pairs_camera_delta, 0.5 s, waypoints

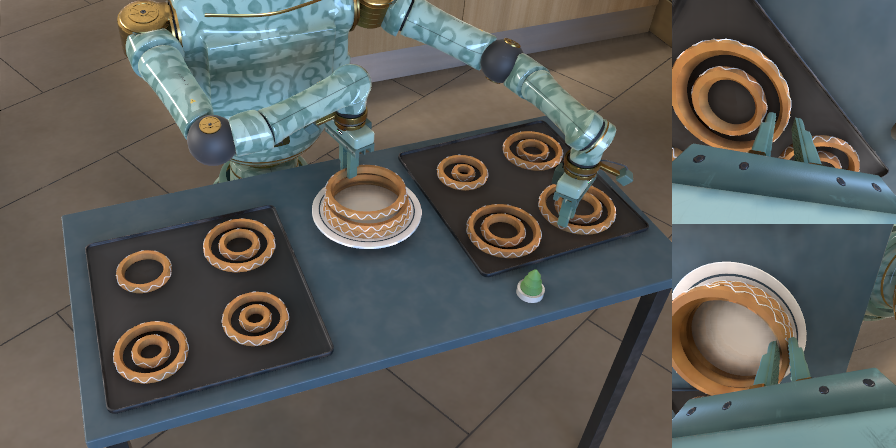R 27 -116 1585, -1 73 68, -55 -57 61, 14. L 481 -16 1560, -1 74 68, -58 55 -60, 24. Base. Camera 1084, 0 -73 -68

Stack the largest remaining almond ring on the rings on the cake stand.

R: position x=+2 y=+5 z=+5 rotation rx=+0.1 ry=+0.0 rz=+0.0 grip=-6 | L: position x=+0 y=+15 z=+13 rotation rx=+0.2 ry=+0.1 rz=+0.0
